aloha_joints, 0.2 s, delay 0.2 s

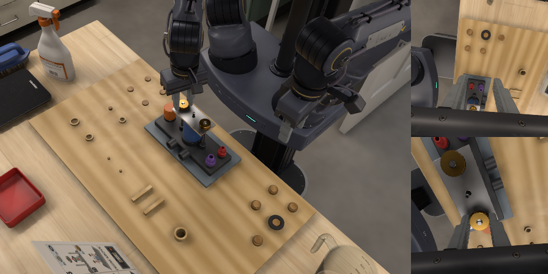R joints -38 27 -5 106 -17 59 150, 379 -31 163, 1 0 -100, 96 -29 1, 29. L joints -45 0 -37 87 -20 96 -79, 367 283 355, -1 0 -100, 100 8 -1, 42. Torso joints 537. Base. Camera 873 507 1014, -44 -39 -81, -73 68 6
[-0.783, -0.006, -0.637, 1.515, -0.349, 1.683, -1.372, 0.38, -0.660, 0.467, -0.085, 1.849, -0.297, 1.036, 2.624, 0.26, 0.537, 0.000, 0.000, 0.000]

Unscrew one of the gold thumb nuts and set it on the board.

[-0.783, -0.007, -0.637, 1.515, -0.350, 1.684, -1.371, 0.38, -0.510, 0.468, 0.104, 1.848, -0.381, 1.060, 1.744, 0.17, 0.537, 0.000, 0.000, 0.000]
